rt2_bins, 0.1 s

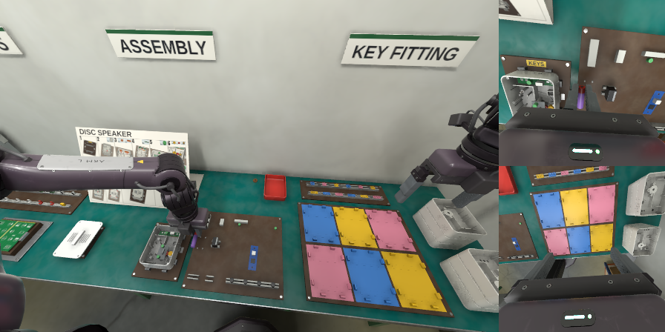R 414 -357 305, 0 0 -100, 0 -100 0, 110. L 398 215 47, 0 -1 -100, 2 -100 1, 13. Base. Camera 137 7 647, 70 8 -71, 11 -99 0

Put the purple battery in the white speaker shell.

0 128 128 128 128 128 128 0 123 148 133 128 128 128 233 128 128 128
